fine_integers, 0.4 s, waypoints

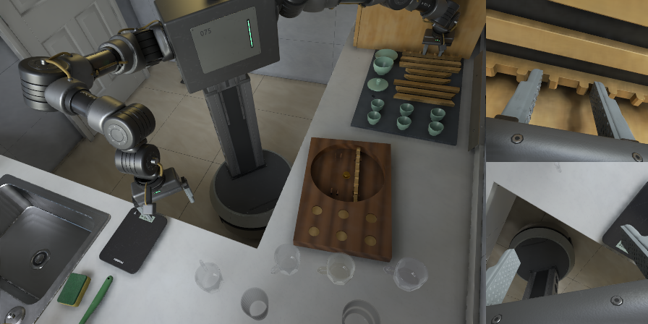R 549 -343 297, 0 0 -100, 0 -100 0, 110. L 119 921 42, -21 21 -96, -70 -71 0, 52. Base. Camera 1067 -204 1010, -62 10 -78, 35 92 -16
54924,-34328,29664,-31414,1,3,11000,11908,92127,4224,-27759,11377,4122,5231,0,0,0

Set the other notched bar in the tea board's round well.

54936,-34322,29660,-31413,0,7,11000,11864,92189,4209,-27744,11369,4112,3731,-1,0,-1
